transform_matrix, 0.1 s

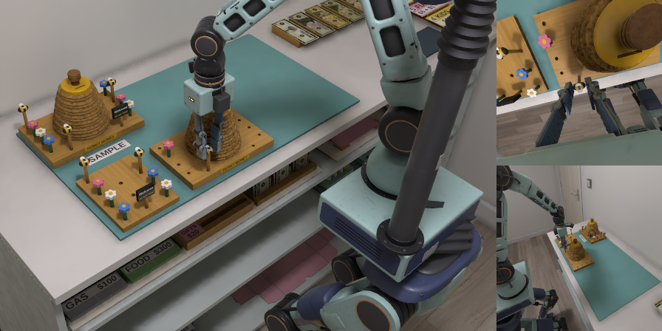R 389 214 104, 0 0 -100, -1 -100 0, 28. Base. Camera -430 917 1021, 52 -53 -67, -68 -73 5
matrix: 1.000 -0.012 -0.004 0.389 -0.012 -1.000 0.004 0.214 -0.004 -0.004 -1.000 0.104; gripper: 0.028
base: 0.000 0.000 0.000

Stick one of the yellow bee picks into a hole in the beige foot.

gripper: 0.036
